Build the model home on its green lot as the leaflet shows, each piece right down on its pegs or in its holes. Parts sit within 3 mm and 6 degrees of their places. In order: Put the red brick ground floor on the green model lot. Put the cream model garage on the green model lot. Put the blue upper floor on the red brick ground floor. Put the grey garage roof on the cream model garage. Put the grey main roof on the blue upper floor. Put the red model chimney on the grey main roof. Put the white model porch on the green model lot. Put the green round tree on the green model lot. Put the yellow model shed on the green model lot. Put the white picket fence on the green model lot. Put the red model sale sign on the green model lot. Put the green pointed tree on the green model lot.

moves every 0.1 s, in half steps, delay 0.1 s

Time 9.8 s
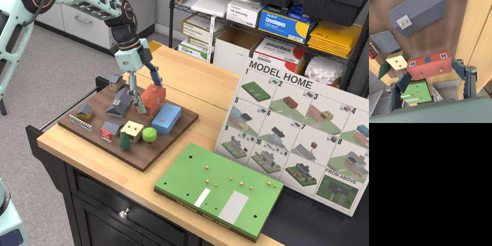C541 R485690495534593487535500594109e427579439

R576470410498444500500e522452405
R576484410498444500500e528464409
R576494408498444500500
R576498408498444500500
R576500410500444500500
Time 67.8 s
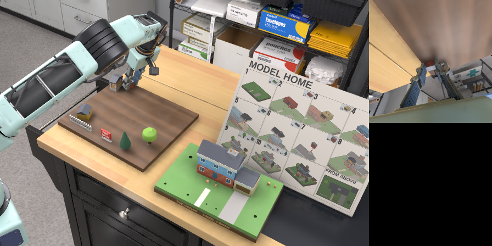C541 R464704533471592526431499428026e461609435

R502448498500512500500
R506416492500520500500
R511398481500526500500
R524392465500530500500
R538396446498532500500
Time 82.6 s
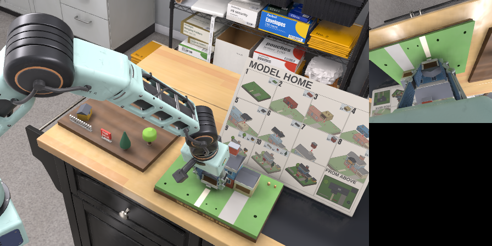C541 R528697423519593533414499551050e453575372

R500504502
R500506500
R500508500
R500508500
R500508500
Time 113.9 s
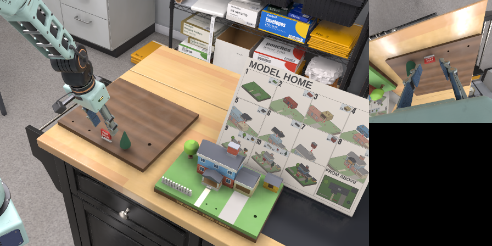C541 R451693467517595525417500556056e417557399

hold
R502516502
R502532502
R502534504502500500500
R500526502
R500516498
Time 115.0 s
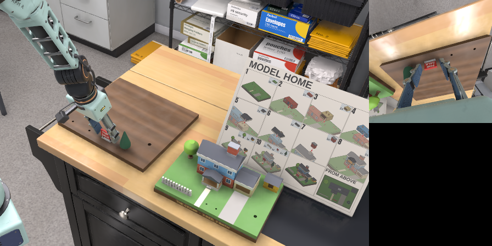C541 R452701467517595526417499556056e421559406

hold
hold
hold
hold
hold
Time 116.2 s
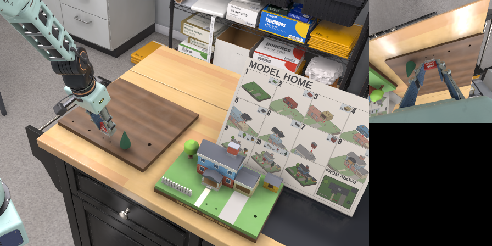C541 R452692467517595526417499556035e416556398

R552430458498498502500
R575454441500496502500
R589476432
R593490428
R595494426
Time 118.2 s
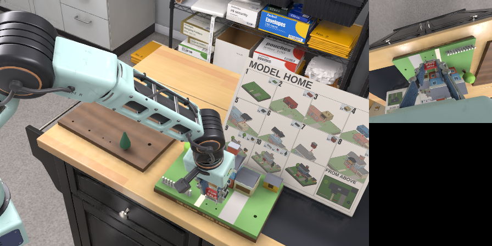C541 R528692407516595526414500551035e449573367

hold
hold
R500500500
hold
R500504500
R502508502502498500500
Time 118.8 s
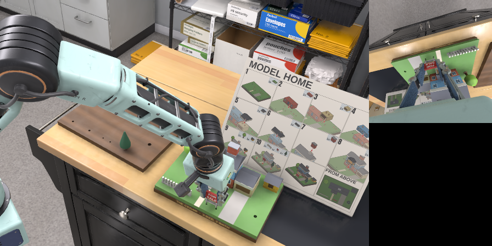C541 R528694407516595526414500551035e449573367

R502508502
R500506500
R500504500
R500506500
R500508500
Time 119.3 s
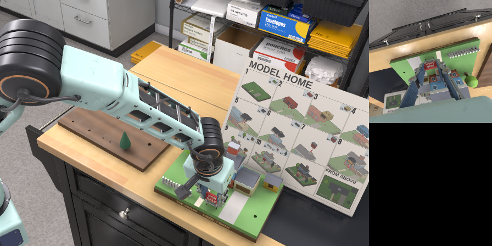C541 R528696407516595527414500551035e451574366

R500510500
R500512500
R500512500
R500508500
hold
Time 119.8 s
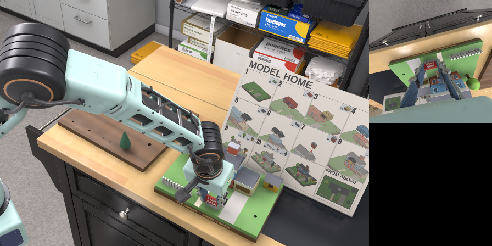C541 R528699407516595527414500551035e452575366

hold
R500500500
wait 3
R500502500500500500515
hold
hold
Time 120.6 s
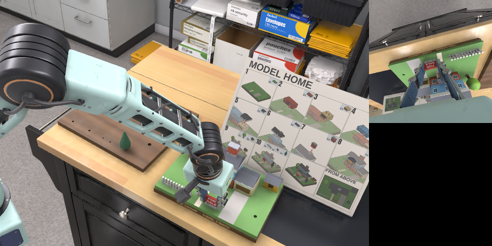C541 R528699407516595527414500551040e452576366

hold
hold
hold
R500476500
R496452502
R485432513500504500503
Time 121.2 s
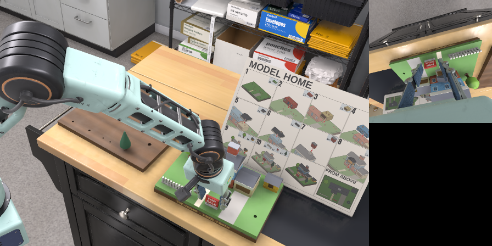C541 R528695407516595527414500551050e451575366

R467428526498510500500
R440448551498518500500
R417474572500524502500
R406492580500524502500
R404498580498524502500
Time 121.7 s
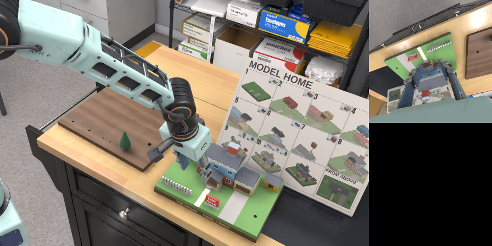C541 R513682420520595524422500563053e436563375

R402500581500526502500
R402500583500526500500
R404500580500526500500
R404500582502526500500
R409502576502526500500
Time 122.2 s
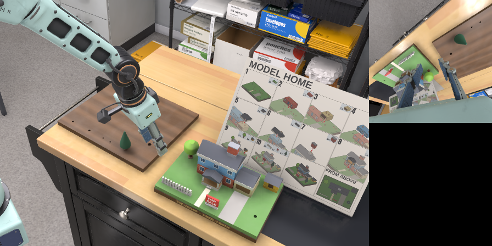C541 R487682442525595518439501579053e418556390

R415502572502524502500
R431504561502520502500
R444506549502516500500
R465512530
R483516515502504502500
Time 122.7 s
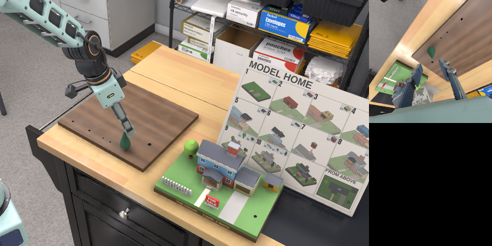C541 R468683458529595514455501589053e410555396

R494512504
R498506502
hold
hold
R502516500
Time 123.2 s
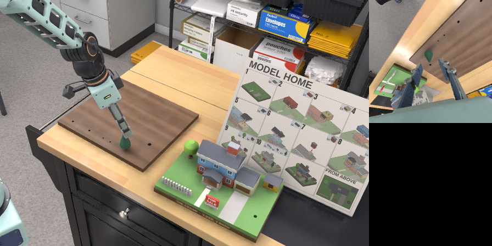C541 R466685459528595514456500590053e411555398

R504536498
R504552500
R500560500502500502500
R498556500
R500546500
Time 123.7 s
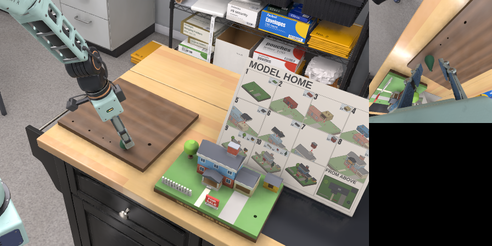C541 R467697459527595514456499590053e418558404

R500530502
R500516500
hold
hold
hold
R500500500500500500468
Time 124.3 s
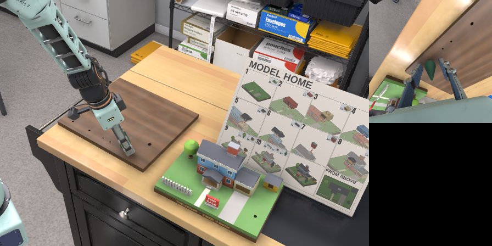C541 R467703459527595515456499590053e421560410

hold
hold
hold
hold
hold
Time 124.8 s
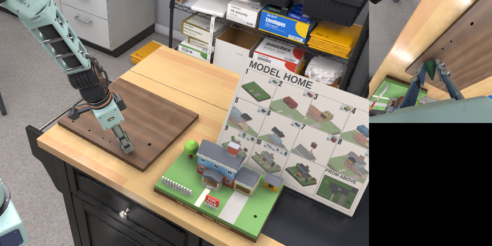C541 R467703459527595515456499590030e421560410

hold
hold
R500478500
R500452500
R502422498
R512408489498500500500
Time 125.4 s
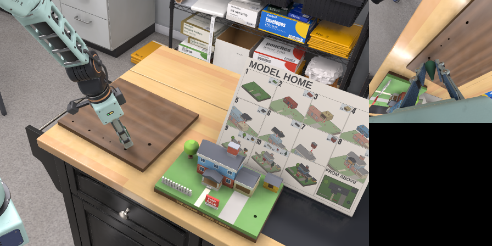C541 R467696459528595515456499590030e419559406

R543422470498498500500
R576450451
R599472437
R603486433500498500500
R601494433
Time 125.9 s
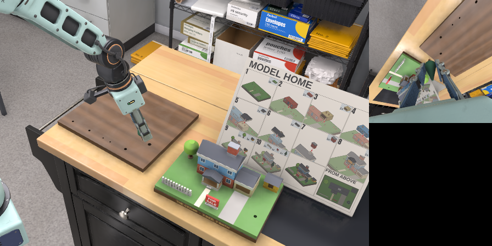C541 R484680448527595515455499589030e414555394

R601496433
R601498433498498498500e555516473
R603500431
R601500431
R603498433500498498500
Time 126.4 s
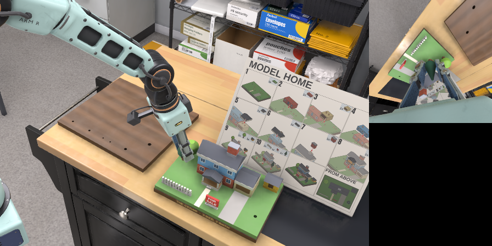C541 R512680429527595515453499588030e428559387

R601498433
R603500433
R601506433500500498500
R601514433500498496500
R591528440
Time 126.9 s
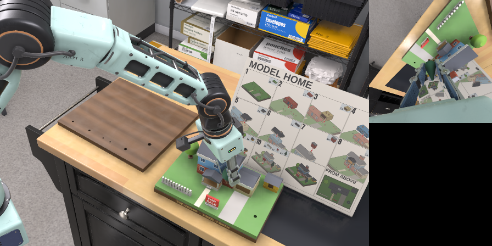C541 R539681411527595515452499588030e445568379

R580540448
R556548465500500498500
R535552478
R516544489
R504530498
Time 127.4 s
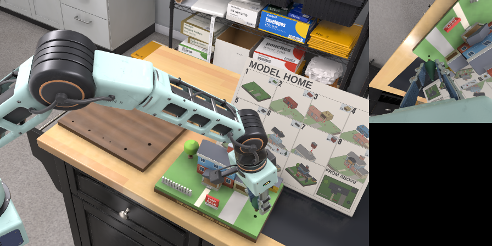C541 R555693400527595516451499587030e460582373

R500516500
hold
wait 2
R500502502
R500506504500498500500
R500508502
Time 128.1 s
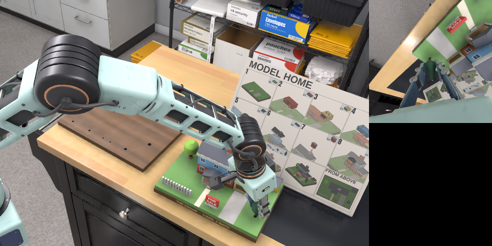C541 R556696400528595516451500587030e462583373

R500506500
R498506500
R498506500
R500508500
R500508500
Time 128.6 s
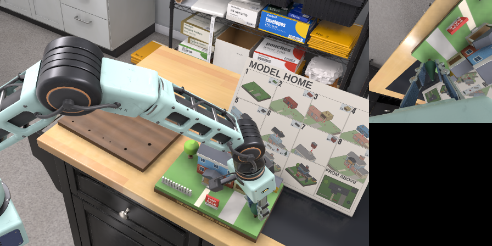C541 R555698400528595516451500587030e462584373

R500510500
R500512500
R502510500
hold
R500502500
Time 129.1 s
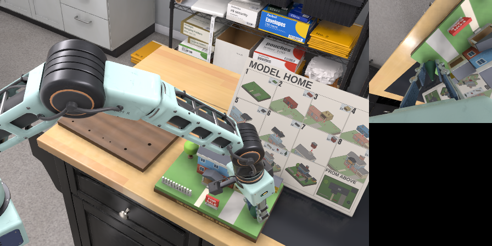C541 R555700401527595516451500587030e463585373

hold
hold
R500502500500500500516
hold
hold
hold
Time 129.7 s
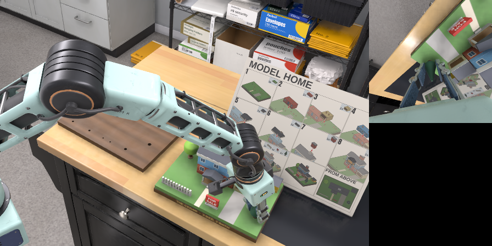C541 R555700401528595516451500587036e463585373

hold
hold
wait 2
R500482500
R500460500e486484493
R498432500
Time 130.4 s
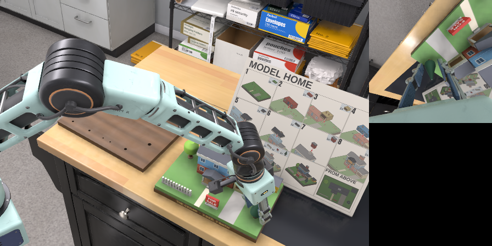C541 R556698401528595516451500587046e463585373

R496416500500500500540
R492404500500500500540
R484402499500500502540
R470416497500500502530
R458436496
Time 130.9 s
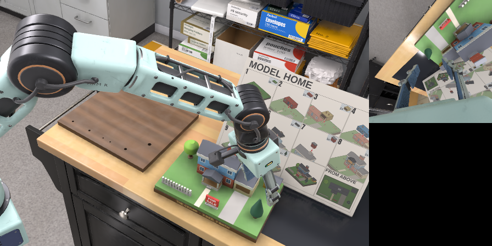C541 R553674400528595516451500587080e454576373

R452468496
R452492494
R462502496
R474500497
R486500499
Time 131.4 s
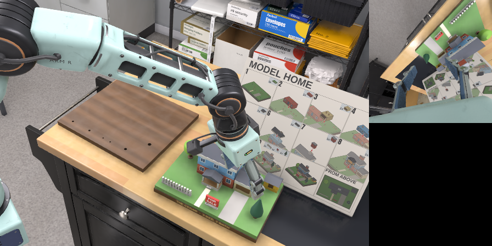C541 R542668399528595516451500587090e442567373

hold
hold
hold
hold
hold
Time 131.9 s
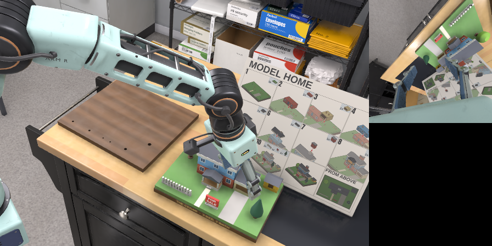C541 R540668399527595516451500587090e441566373

hold
hold
hold
hold
hold
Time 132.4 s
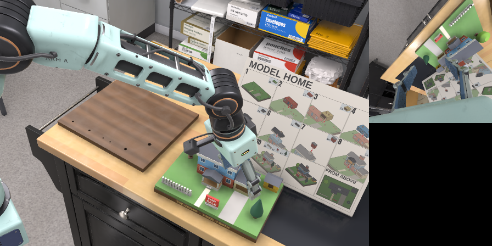C541 R540668399527595516451500587090e441566373

done
